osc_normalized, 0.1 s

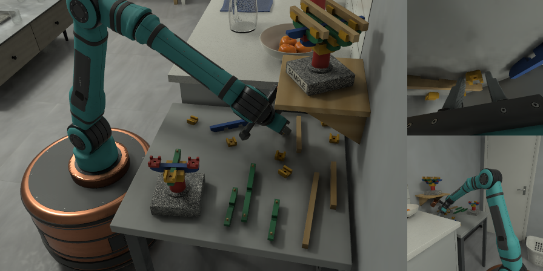R 820 -152 19, 43 49 -75, -75 66 0, 40. Base. Camera 762 -1138 805, -15 76 -64, 99 14 -7

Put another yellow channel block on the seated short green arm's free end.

[0.002, -0.001, -0.003, 0.001, 0.002, 0.013, 0.99, 0.000, 0.000, 0.000]
